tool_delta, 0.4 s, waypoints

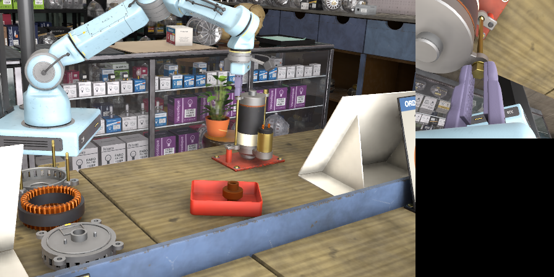R 98 303 1472, 0 100 0, -24 -1 -97, 12. Base. Camera 527, 1 29 96, 100 -3 0

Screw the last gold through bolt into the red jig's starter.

R501500499500500500512 B500500500
